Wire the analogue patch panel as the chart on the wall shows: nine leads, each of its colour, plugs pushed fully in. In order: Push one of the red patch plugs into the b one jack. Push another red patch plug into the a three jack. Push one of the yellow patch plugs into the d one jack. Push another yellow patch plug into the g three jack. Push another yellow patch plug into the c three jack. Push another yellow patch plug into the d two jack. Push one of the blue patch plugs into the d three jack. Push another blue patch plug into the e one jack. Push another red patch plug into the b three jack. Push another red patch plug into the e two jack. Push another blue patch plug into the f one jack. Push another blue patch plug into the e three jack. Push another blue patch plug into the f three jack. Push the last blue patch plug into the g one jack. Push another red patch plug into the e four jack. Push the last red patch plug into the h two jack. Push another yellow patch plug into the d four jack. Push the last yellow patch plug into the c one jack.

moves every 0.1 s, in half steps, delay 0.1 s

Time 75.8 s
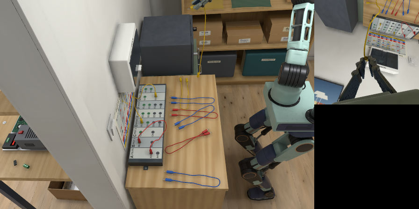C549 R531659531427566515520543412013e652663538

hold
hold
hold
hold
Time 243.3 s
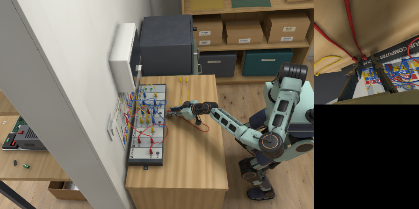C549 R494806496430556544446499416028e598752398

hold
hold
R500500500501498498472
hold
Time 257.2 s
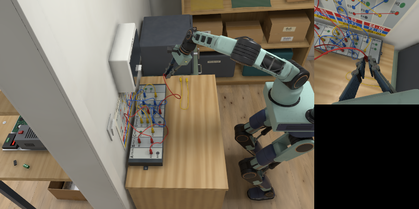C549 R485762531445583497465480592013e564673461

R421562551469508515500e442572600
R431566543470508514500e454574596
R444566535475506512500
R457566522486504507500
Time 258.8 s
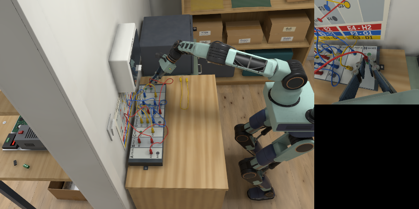C549 R467789543435574482472500596013e551698487

hold
hold
hold
hold
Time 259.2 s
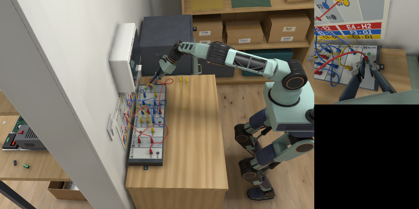C549 R467789543435574482472500596013e551698487

hold
R500504500
R501510498
R501514498
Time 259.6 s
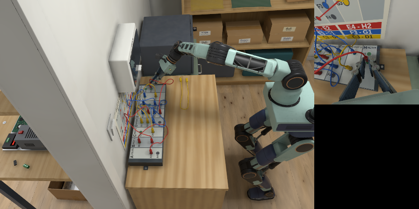C549 R467791543435574482472500596013e551699487

R502516501
R502520501
R502526501
R503528499
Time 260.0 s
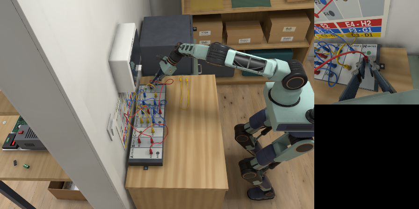C549 R467792543434573481472500596013e550700488

R504532501
hold
hold
R502512501
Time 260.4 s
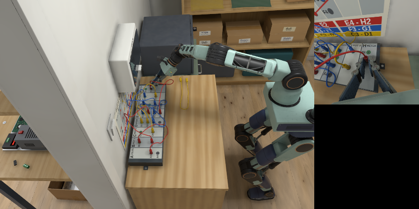C549 R467794543434572481472499596013e550701489

R500504500
R500502500
hold
hold
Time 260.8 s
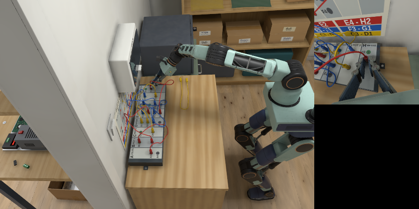C549 R467794543435574481472500596013e550700488

R500502500500500500515
R502498501e497504493
R511476502
R523452505503500499500
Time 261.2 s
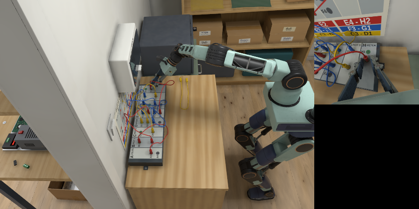C549 R469791543435574482472500596028e550700487

R536432514510498499500
R546432518520494499500
R547458519538486496500
R543490518553482492500
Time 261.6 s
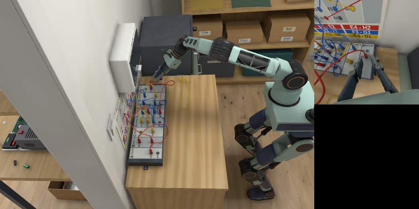C549 R478779547437577493466480592028e554688480

R541508517560480489500e501498422
R542514520561478487500e500510419
R543518521559478483500e500520423
R543520521557480478500
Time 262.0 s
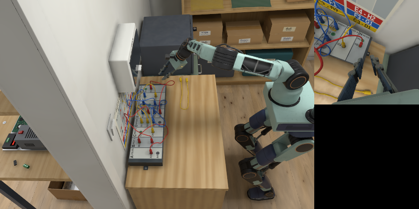C549 R486782551444581516451452572028e554689464

R542520520557480475500
R542520520555478471500
R543520521551478469500e500556431
R542520520551480466500
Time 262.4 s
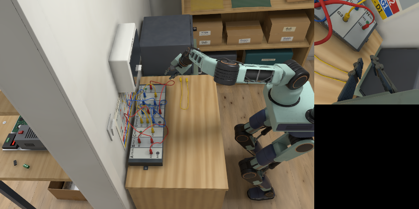C549 R497786556458580543427442536028e554698449

R540520519550482463500
R539520521548482460500
R539520521545482457500
R536518519543484456500e509590453
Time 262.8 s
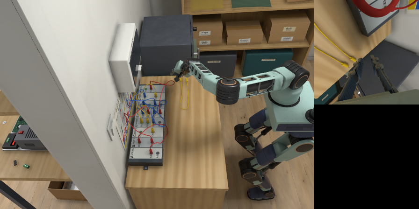C549 R504790559472573562410457510028e555713437

R531518515538486456500e511602457
R526520512536488456500
R520522510529490459500
R513524506523494465500
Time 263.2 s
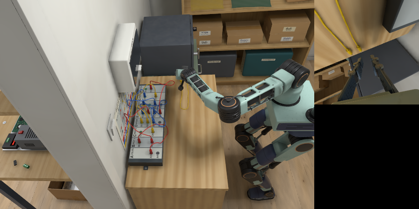C549 R510794562487561578401487493028e558734430

R507528504514496478500
R502532501507498490500
R500520500
R500508500501500498500
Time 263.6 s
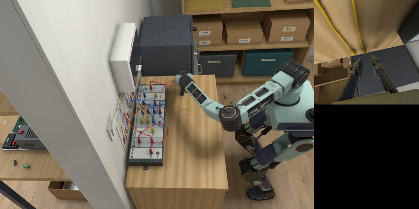C549 R510799562492557582400499491028e560744430

hold
hold
R499514497501502503500
R499528497501504503500
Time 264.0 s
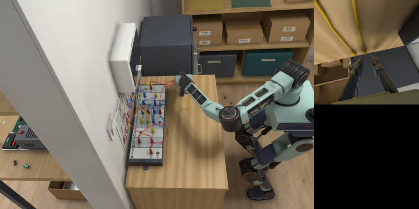C549 R510801562492556582400498492028e561746430

R498530499
R500524500
R500514500
R498508499
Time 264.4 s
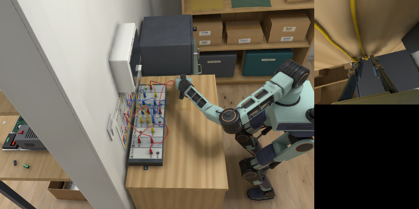C549 R510805562493556582400498492028e561750431

hold
hold
R500500500500500500472
hold
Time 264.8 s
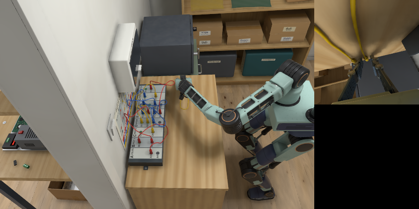C549 R510806562493556582400498492026e561750431

hold
hold
hold
hold
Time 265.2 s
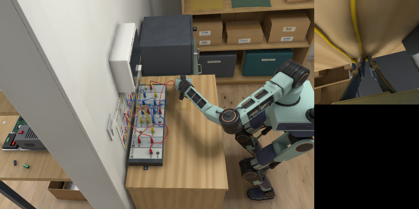C549 R510806562493556582400498492013e561750431

hold
hold
R506478499
R510456495496502502500
R523446476483504515500
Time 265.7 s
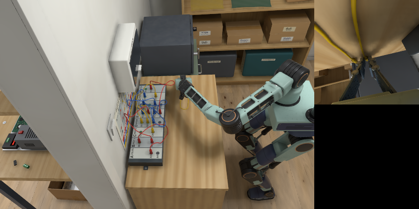C549 R511801561492557582400497493013e561746429

R534450455470506528500
R541456434463508535500e508336477
R539460418458512535500e525352476
R532462407456514531500
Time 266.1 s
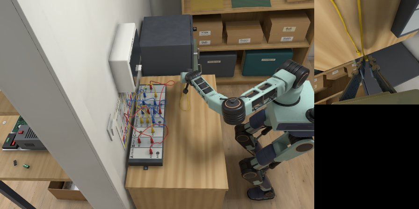C549 R519791548480573566404472502013e563713424

R523462403454514530500
R510462401454514527500e544390498
R498462401451516523500e544402505
R482462403452518519500e541416510
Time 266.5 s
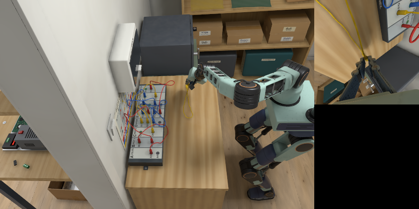C549 R522784530470584545412457521013e573689422

R471464402452518519500e536426514
R460464404453516517500e528438519
R449466409454516513500e519452522
R440468413455516511500e509464527
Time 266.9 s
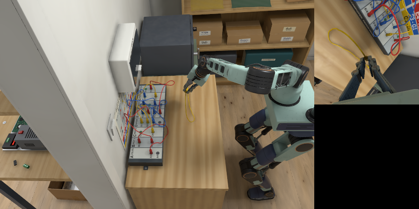C549 R515777509462590519423457547012e579676425

R433468416456516509500e500472529
R427468421455516507500e490482534
R422472425456514505500e480492537
R419476433457514503500e472498539
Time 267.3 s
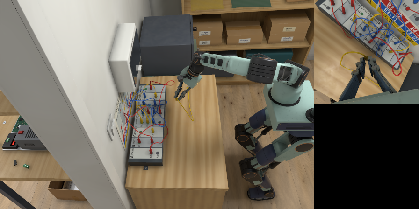C549 R500770491457590494432472568012e578672432

R422478440458514501500e468504539
R430484450461512501500
R440492461467510500500
R453504477478506500500
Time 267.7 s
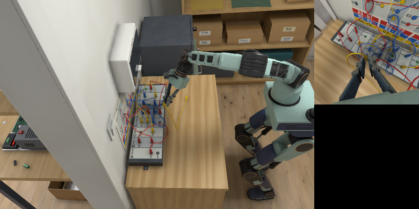C549 R484766479454585473439493579012e571673440

R465514487488504500500
R483512494
hold
R500500500499500502500
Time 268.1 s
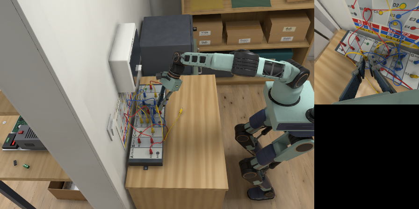C549 R478768476454583467441499581012e568676442

hold
hold
R502500501
R499502502
R497504501
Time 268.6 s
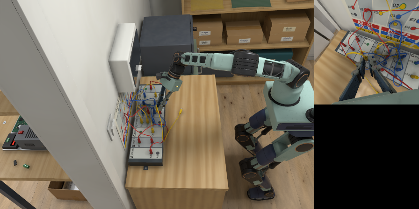C549 R478768476454582467441500581012e568676442

R497516501499502497500
R499534502
R499548502500500500500
R500554500e483530496
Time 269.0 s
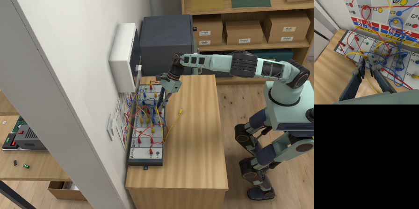C549 R478773476455583467442501581012e566679443

R500558500e482534495
R501558498e482532498
R502550501
R502532501
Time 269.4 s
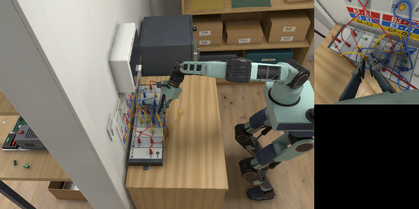C549 R478786476454582467442500581012e562686443

R503518502
R507506504
R508502505
hold
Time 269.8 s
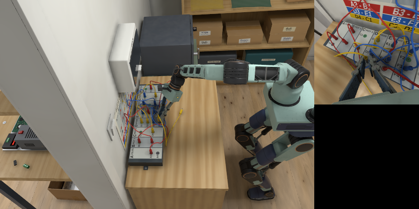C549 R479789477454582467442500581012e561687443

hold
hold
R497504501
R497510501499500502500
R500514500
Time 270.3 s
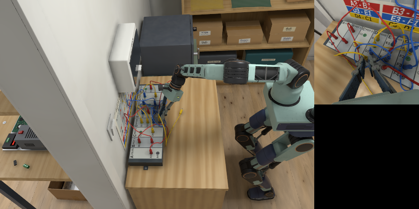C549 R479789477454582467442500581012e561687443

R502516501
R501520503
R501526503503500499500
R502526504
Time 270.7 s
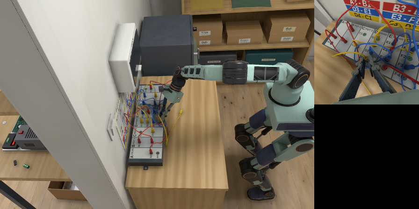C549 R479792477453581466441500581013e560689444

R505528503
R505528503
R503518502503500495500
R502510501
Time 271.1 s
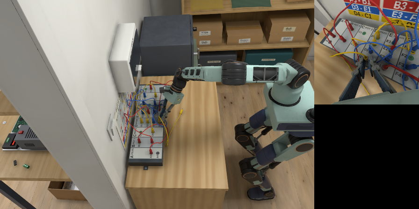C549 R479794477452581466441499581013e559689444

R500502500
R500500500
Re498506496
R500500500500500500500
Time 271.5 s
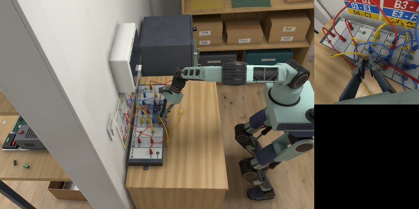C549 R479794477454582467441499581013e560689443

hold
hold
R500500500498500499515
R502496501
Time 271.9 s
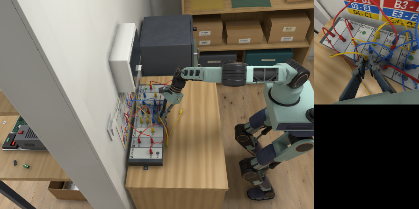C549 R479794477454582467441500581013e560689443

R507474507500500500500
R516450513502500501500
R526430519510498499500e531454485
R535428523520496494500e542456468
